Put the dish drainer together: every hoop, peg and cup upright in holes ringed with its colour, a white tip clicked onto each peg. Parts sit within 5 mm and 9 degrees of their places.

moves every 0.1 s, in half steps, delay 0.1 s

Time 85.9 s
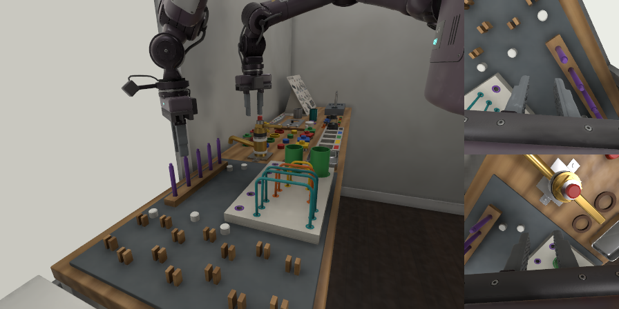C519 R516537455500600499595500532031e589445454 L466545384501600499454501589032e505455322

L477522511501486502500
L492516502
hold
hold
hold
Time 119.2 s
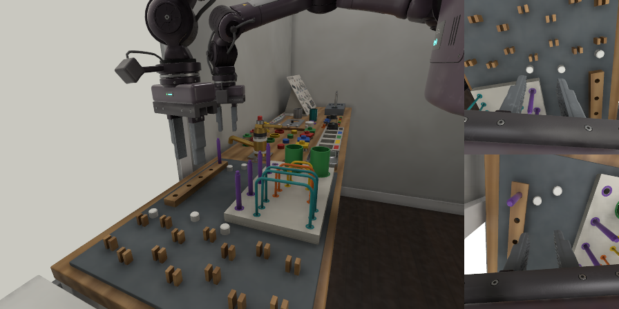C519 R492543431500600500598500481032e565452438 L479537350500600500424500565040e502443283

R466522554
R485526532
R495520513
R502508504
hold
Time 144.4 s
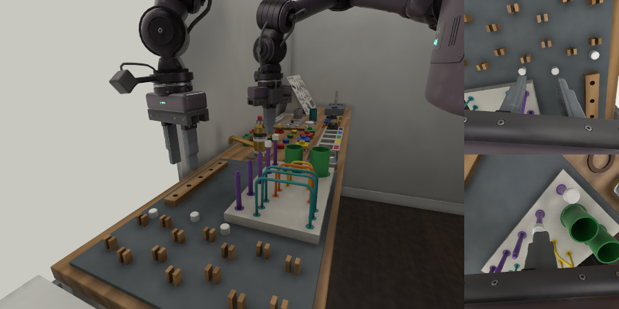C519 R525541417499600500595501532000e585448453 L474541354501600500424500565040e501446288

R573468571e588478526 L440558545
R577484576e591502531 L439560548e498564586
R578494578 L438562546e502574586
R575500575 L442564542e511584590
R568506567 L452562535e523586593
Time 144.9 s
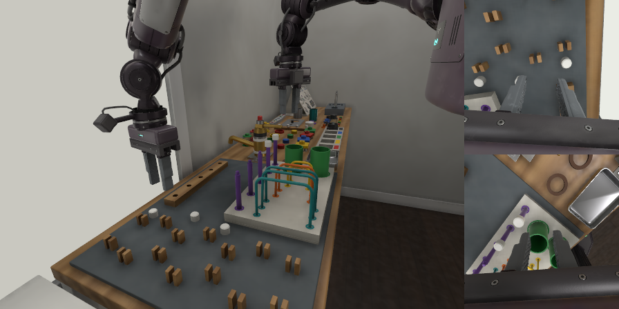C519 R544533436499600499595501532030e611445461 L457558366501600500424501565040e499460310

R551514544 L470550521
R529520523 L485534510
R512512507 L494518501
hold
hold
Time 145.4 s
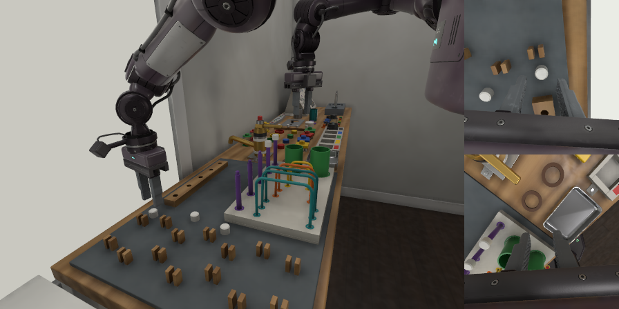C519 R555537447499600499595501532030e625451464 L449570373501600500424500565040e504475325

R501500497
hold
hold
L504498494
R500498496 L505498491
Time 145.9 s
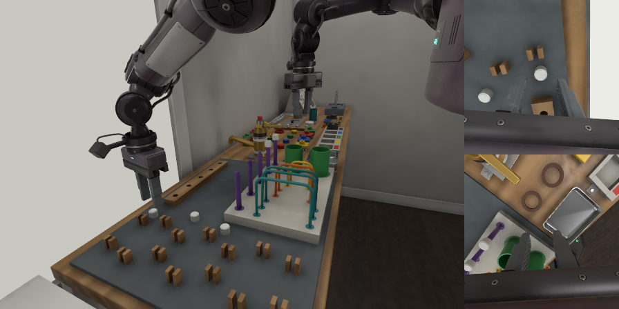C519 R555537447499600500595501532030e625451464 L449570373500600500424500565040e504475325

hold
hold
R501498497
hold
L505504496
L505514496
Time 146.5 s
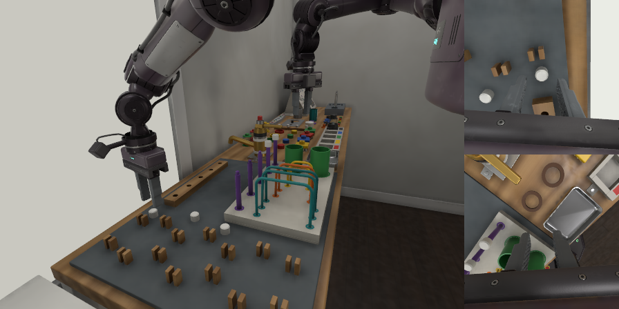C519 R555537447499600500595501532030e625451464 L449570372500600500424500565040e504475324

L504522494
L502528495
L503526496501502502460
L505524496
L504516494
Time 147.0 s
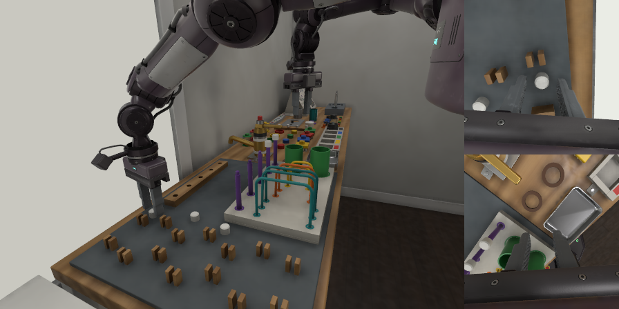C519 R554537447499600500595501532030e625451464 L449576372500600500425500566040e505479326

L505506496
hold
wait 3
R501498497
hold
hold
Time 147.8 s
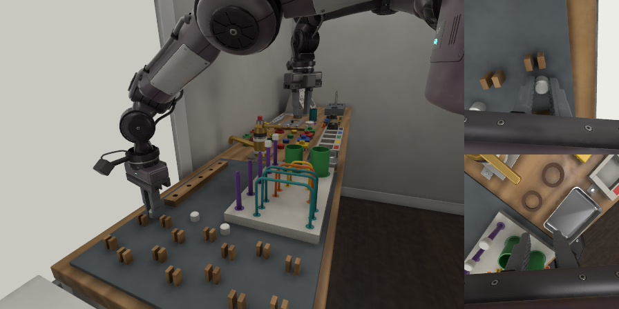C519 R554537447499600500595501532030e625451464 L449579372500600500425500566019e505481326

hold
hold
L504498494
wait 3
L505482497
L513466498
L529454504
L549448514
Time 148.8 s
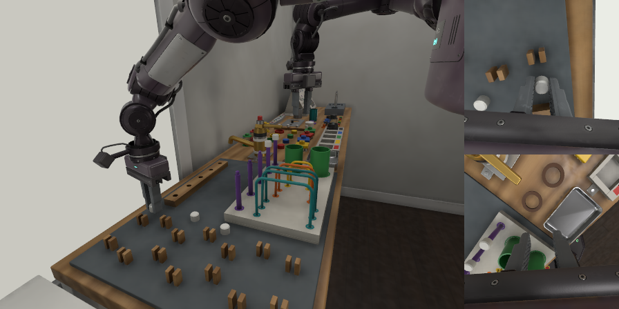C519 R554537447499600500595501532030e625451464 L451574373500600500425499566019e504477324

L569446522
L584450530
L590456534
L593462535
L593462535e506476508
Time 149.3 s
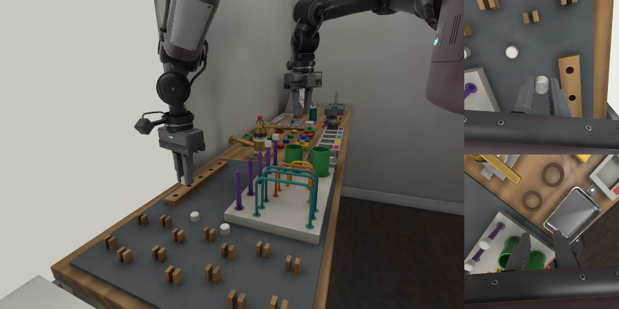C519 R555537447499600500595501532030e625451464 L471561381499600500425499566019e500466316

L592462533e510474515
L591460536e512476521
L591462536e519472533
L593462535e522468536
L591462536e527462538
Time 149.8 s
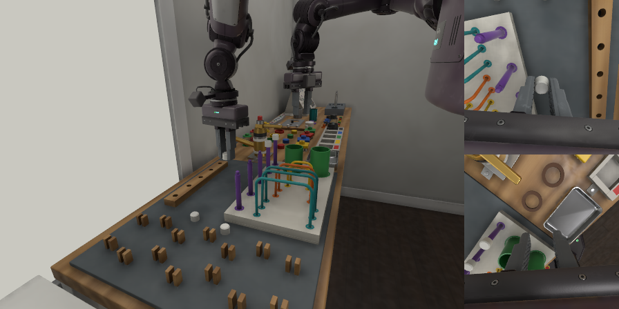C519 R554537447499600500595501532030e625451464 L496550391499600500425499566019e503458320

L587468533e527472538
L578478528e524486535
L554496520
L531510509
L512510501
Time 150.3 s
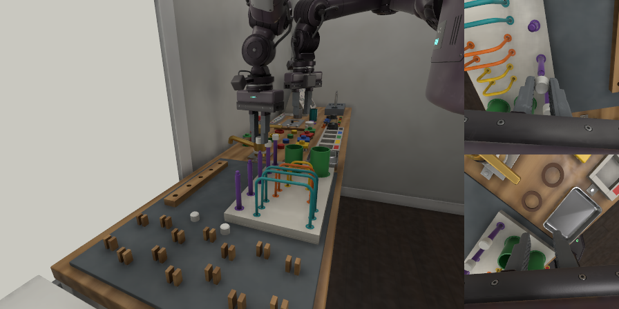C519 R555537447499600500595501532030e624451464 L516545400499600500425500566019e509452329

L504502498
hold
hold
hold
hold
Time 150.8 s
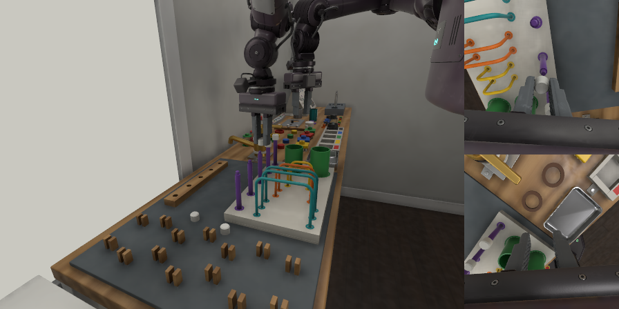C519 R555537447499600500595501532030e624451464 L517546400500600500425500566019e509453329

L499500498
L497500499
hold
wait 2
L496506493
L494516487502500499500
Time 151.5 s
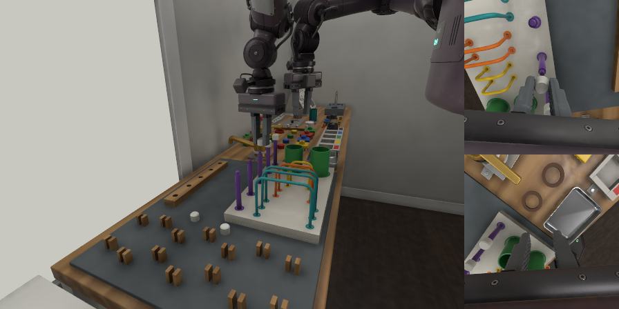C519 R554537447499600500595501532030e624451464 L517546400500600500425500566019e510453330

L495518489
L499514494
L501512497
L502512499
L501516497
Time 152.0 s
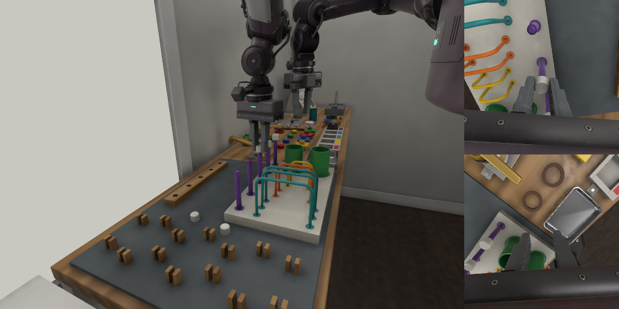C519 R554537447499600500595501532030e624451464 L515550399500600501425499566019e508455328

L502522495
L501522493
hold
L499510494
L501508493
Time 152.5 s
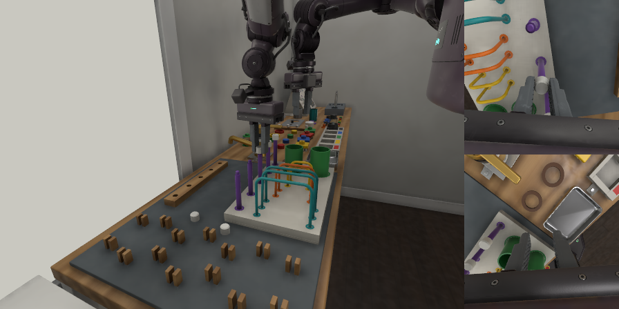C519 R555537447499600500595501532030e624451464 L515551399500600502425499566019e508456329

hold
hold
L502506495497500499513
hold
hold
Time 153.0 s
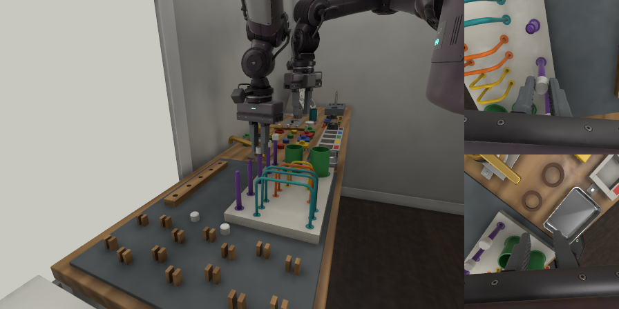C519 R555537447499600500595501532030e624451464 L515551399500600501425500566019e508456329

hold
hold
hold
L503490496
L503476496
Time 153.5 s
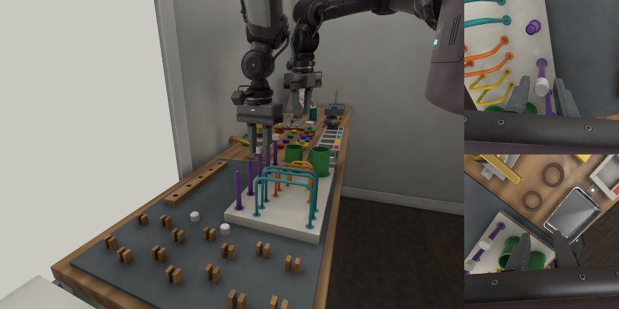C519 R554537447499600500595501532030e624451464 L515552399500600500425500566032e508456329

L500470496
L500472496
L501480497
L501490497
hold
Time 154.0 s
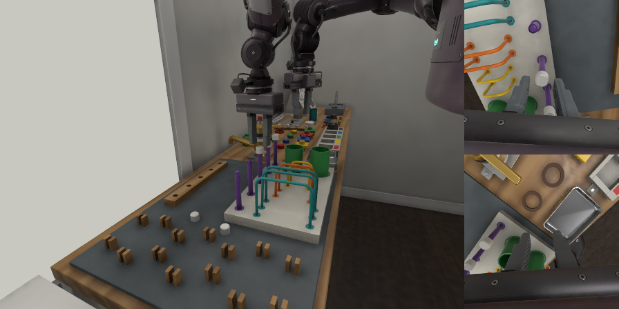C519 R555537447499600500595501532030e624451464 L515546399500600500425500566032e508453328

L501498497500500500468
hold
hold
hold
hold
hold
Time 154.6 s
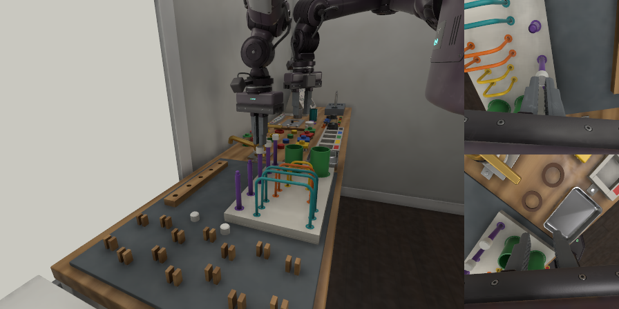C519 R555537447499600500595501532030e624451464 L515546399500600500425500566001e509453328

L501500497
L501508497
L501516497
L503520496
L502522495
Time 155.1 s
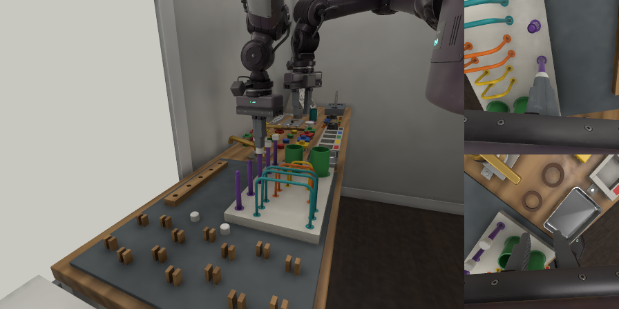C519 R555537447499600500595501532030e624451464 L515548399500600500425500566000e508454328

L502532495
L499538494498500501500
L500532496
L501530493
L501518493e503504505
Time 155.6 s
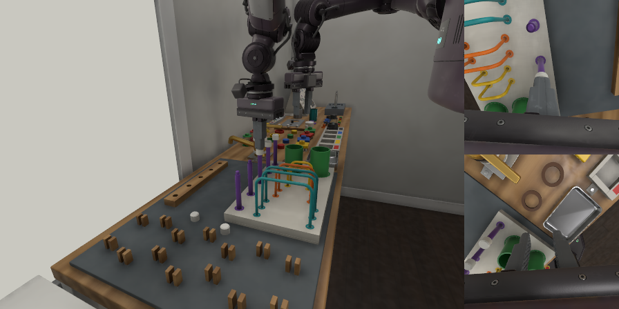C519 R555537447499600500595501532030e624451464 L515549399499600501425499566000e508455329

L501504493
L502502495
hold
hold
hold
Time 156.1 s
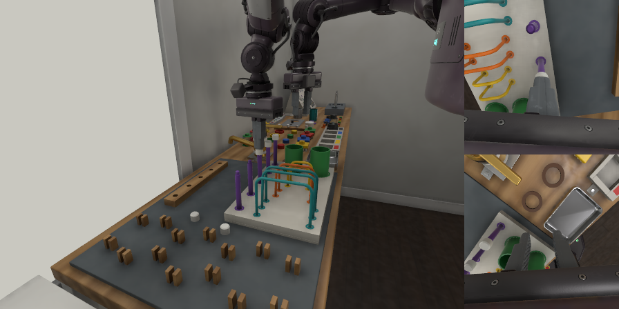C519 R554537447499600500595501532030e624451464 L515549399500600500425500566000e509454329

hold
hold
L502486495
L499468494500500500540
L487456486e502470486
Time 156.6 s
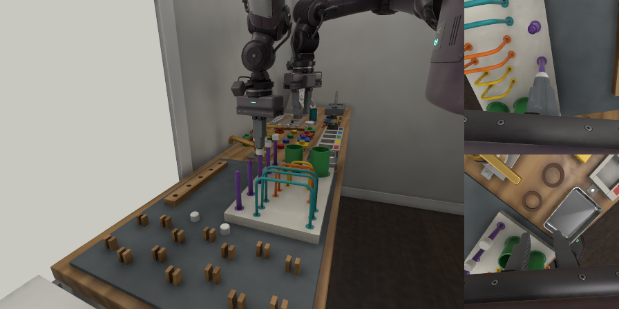C519 R554537447499600500595501532030e624451464 L515547399500600500425500566000e509453329

L473458473e502458477
L456484459e493474468
L440516449e481500460
L432538444e473520460
L432548444e472532460
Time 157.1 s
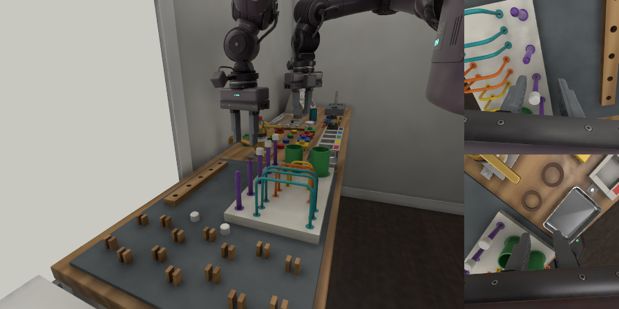C519 R555537447499600500595501532030e624451464 L504543390500600500425500566040e507447320

L434550443
L436550442
L437550444
L436550447
L440552449
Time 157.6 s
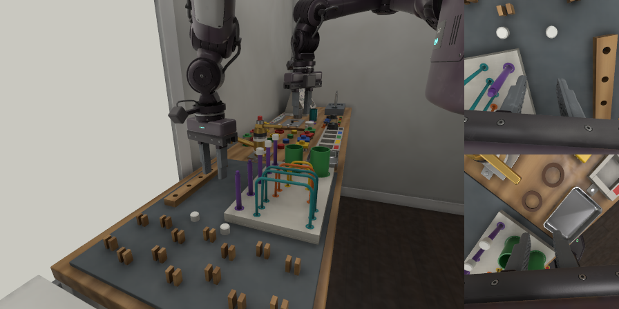C519 R555537447499600500595501532030e625451464 L485558375500600500425500566040e500455309

L447552455
L465546470
L483534484
L496516493
hold
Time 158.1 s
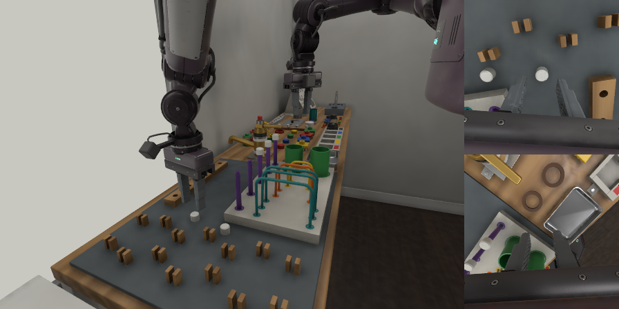C519 R554537447499600500595501532030e625451464 L475570366500600500425500566040e498462305

L501498497
hold
L501500497
L501508497
L502518499
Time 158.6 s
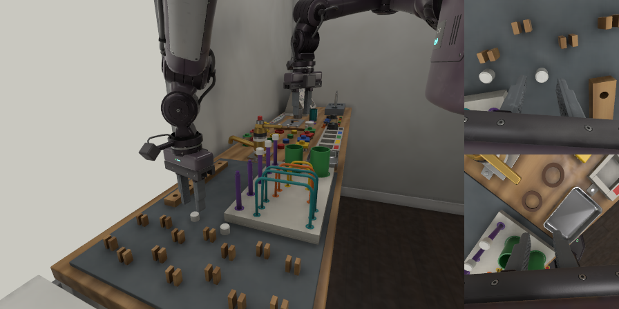C519 R554537447499600500595501532030e625451464 L475570366500600500425500566040e498463305

L501526497
L503528496500498500460
L501526497
L501522497
L501510497
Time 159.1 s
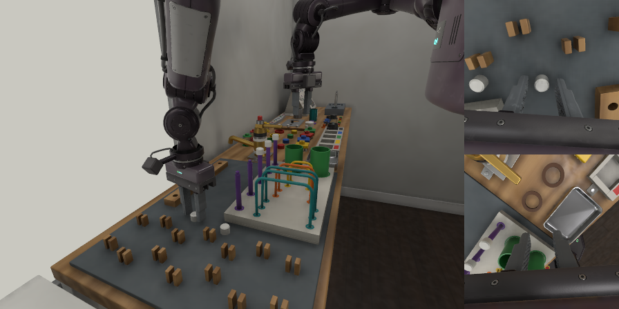C519 R554537447499600500595501532030e625451464 L475578366500600500424500565029e498467307

hold
hold
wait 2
L504486498
L504468498
L510448502
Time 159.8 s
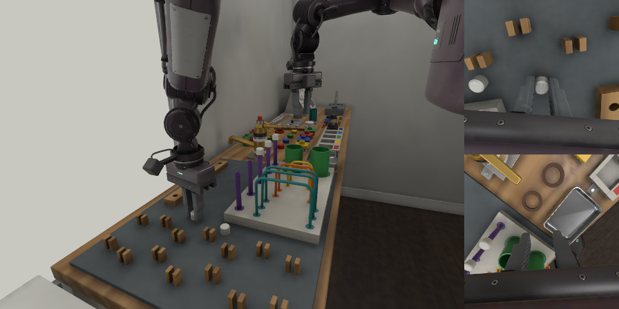C519 R554537447499600500595501532030e625451464 L475576367500600500424500565019e498467307

L521434507
L539428516
L553428525
L564434531e511464519
L572444534e513466522
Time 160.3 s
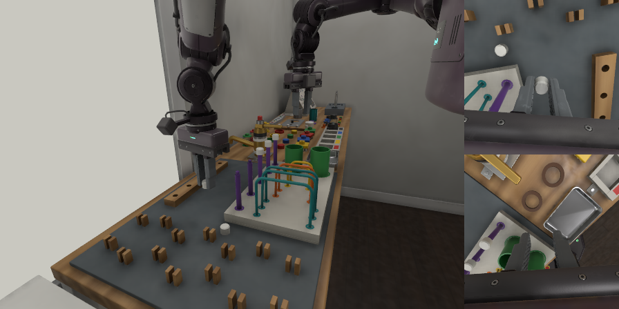C519 R555537447499600500595501532030e625451464 L484558372499600500424499565019e498458305

L576448536
L573452535
L570460535
L564470531
L543488519
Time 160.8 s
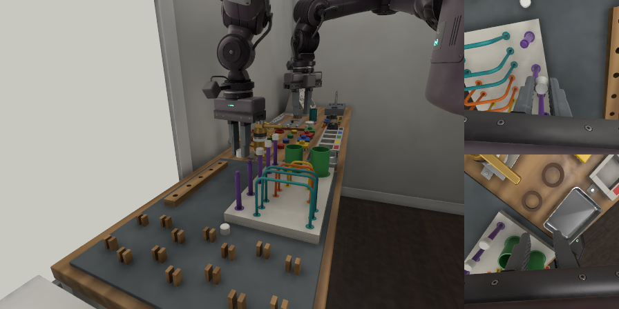C519 R555537447499600500595501532030e625451464 L504546382500600500424500565019e502451311

L525506510
hold
hold
L501500497
hold
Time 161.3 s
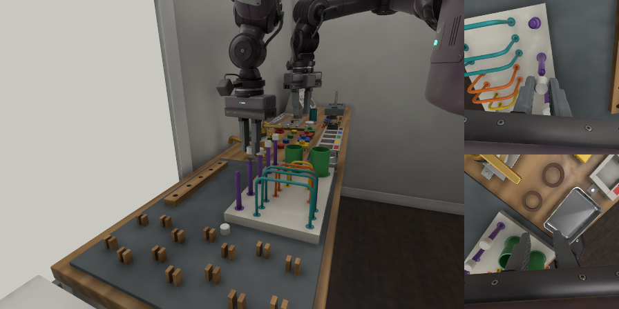C519 R554537447499600500595501532030e624451464 L508546384500600500424500565019e503451315

hold
hold
L496508493502500499500
L494516487
L495518489
L497514495
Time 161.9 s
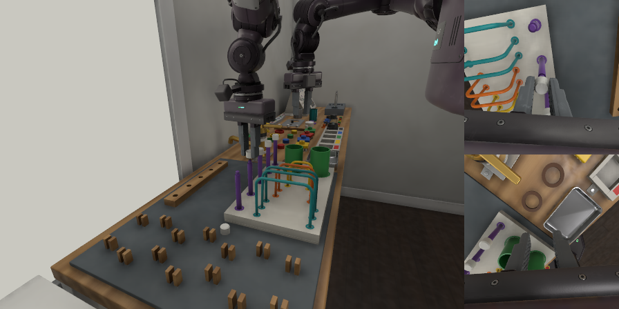C519 R554537447499600500595501532030e625451464 L508548383500600501424500565019e502452314

L501512497
L504512498
L503516496
L500518496
L500518496
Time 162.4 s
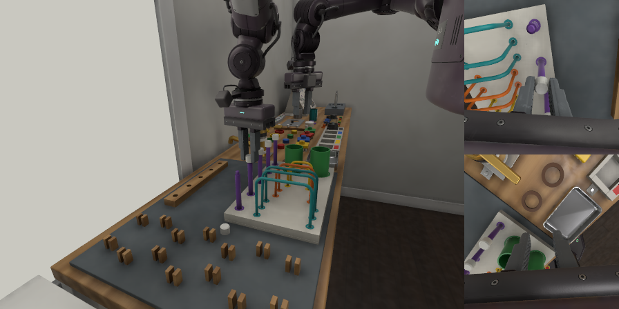C519 R555537447499600500595501532030e625451464 L508551383500600501424499565019e502454314

hold
L502512495
L502504495
hold
hold
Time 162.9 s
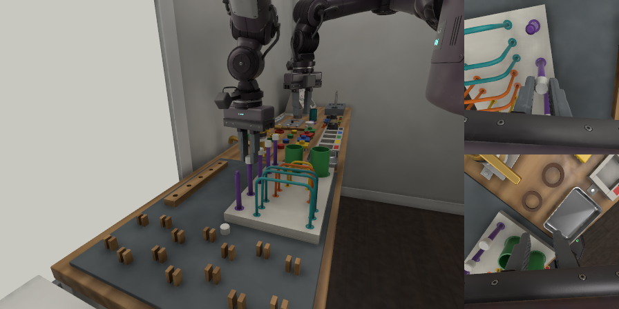C519 R554537447499600500595501532030e624451464 L507552383500600501424500565019e502454314

L503504496500500500513
hold
hold
hold
L501496497
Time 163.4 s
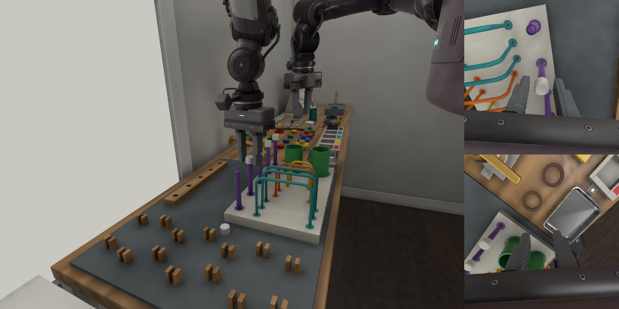C519 R554537447499600500595501532030e624451464 L508552383500600501424500565032e502455314

L503478496
L502460495500500500508e505476497
L497446488e506468490
L490444480e503468474
L482472458
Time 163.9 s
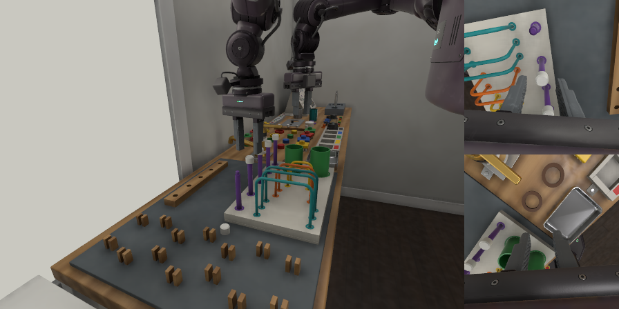C519 R555537447499600500595501532030e625451464 L507543382500600501424500565040e502450312

L468506435
L459532422
L457544416
L459554416e489524441
L465562424e492524453
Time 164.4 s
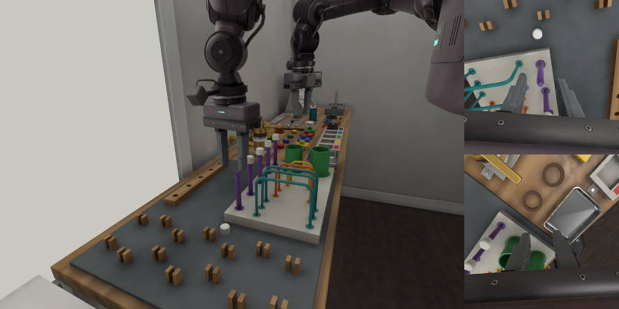C519 R554537447499600500595501532030e625451464 L497549363500600501424500565040e499451296

L477574449500502500500
L487584473
L495570489
L501546497
L502522499
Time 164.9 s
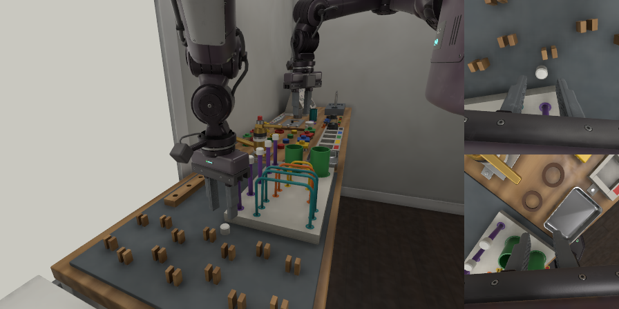C519 R554537447499600500595501532030e625451464 L492568354501600500425500566040e497460289

hold
hold
hold
L501508497
L501520497
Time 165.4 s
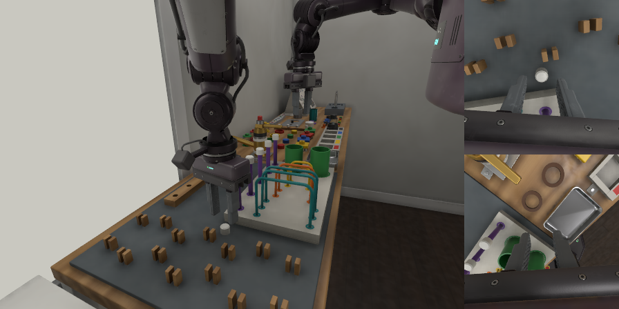C519 R555537447499600500595501532030e625451464 L492570354500600501425500566040e496462290

L501526497
L502528499499500503460
L504526498
L503522496
hold
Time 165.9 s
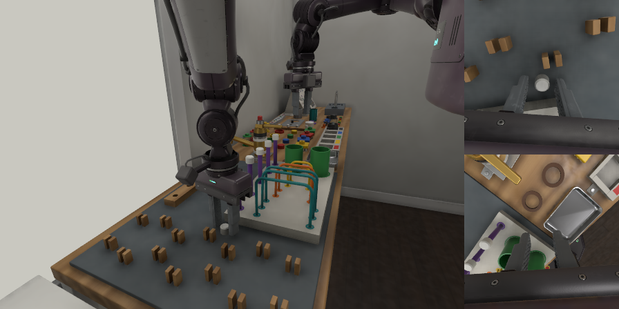C519 R554537447499600500595501532030e625451464 L492578354500600500425500566029e496466292

L501502497
hold
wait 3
L502486499e501488502
L502468499e503476501
L502448499
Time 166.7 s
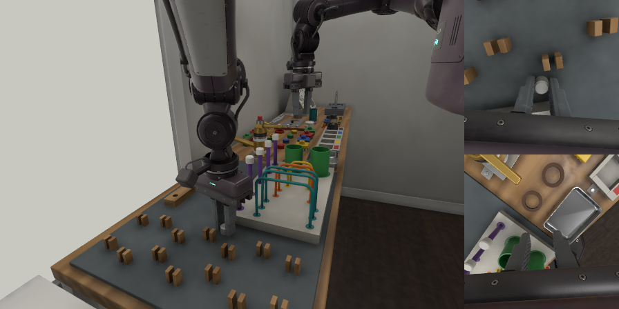C519 R554537447499600500595501532030e625451464 L492577354500600500425500566019e496466292

L504434498
L505420506
L509412513
L519412529
L527422542e510462529
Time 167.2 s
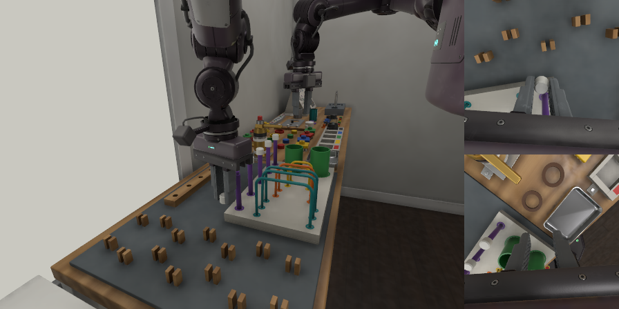C519 R554537447499600500595501532030e625452464 L493558356499600500425499566019e498456289

L533440549e510468542
L531460549e507484546
L521486534e504496536
L512506516
L504508505502500499500
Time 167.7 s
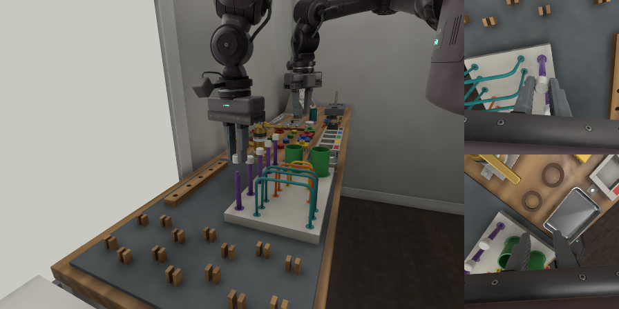C519 R555537447499600500595501532030e625451464 L501545368499600500425500566019e500449298

L501504497
hold
hold
L499508494
L495518489
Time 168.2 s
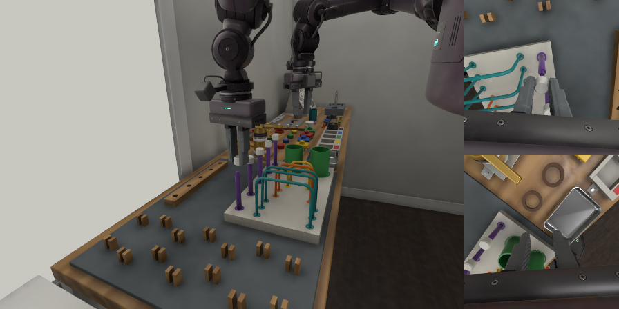C519 R554537447499600500595501532030e625451464 L501546369500600500425500566019e500449299

L495518489
L497514495
L501512497
L502512499
L501516497
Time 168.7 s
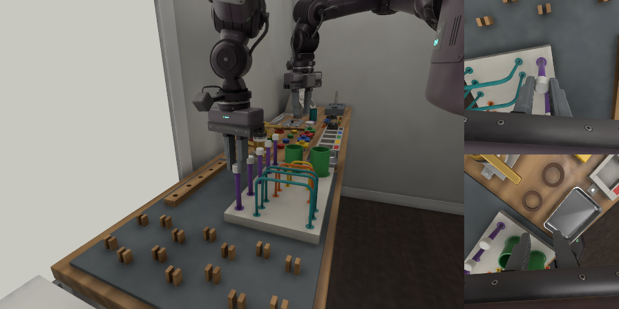C519 R554537447499600500595501532030e625451464 L500550368500600500425500566019e499452299

L501520497
hold
hold
L501512493
L503510492
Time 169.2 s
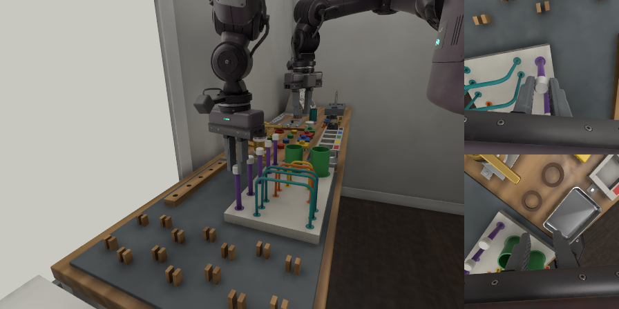C519 R555537447499600500595501532030e624451464 L500551368499600501425499566019e499452299

hold
hold
L502508495499500498513
hold
hold
hold
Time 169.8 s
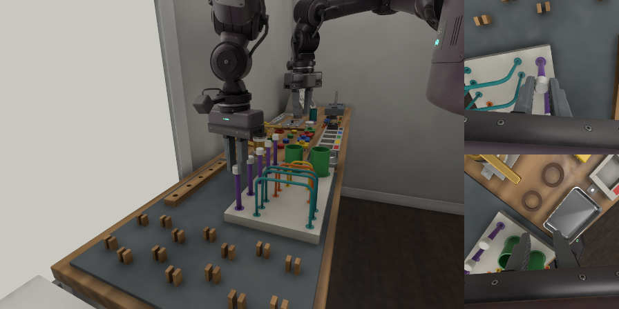C519 R555537447499600500595501532030e624451464 L500551368500600501425499566019e499453299

hold
hold
L503496496
L503484496
L501472497
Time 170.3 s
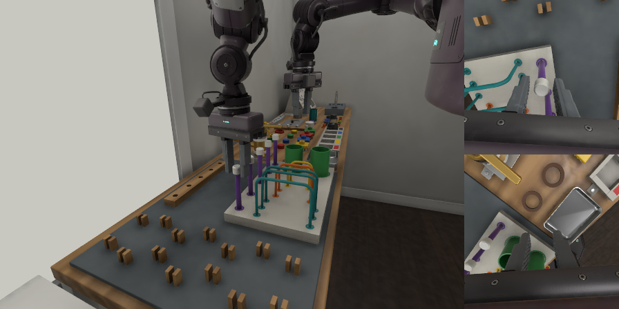C519 R554537447499600500595501532030e625452464 L500552368500600500425500566032e499453299

L501470497
L501474497
hold
L503496496
hold
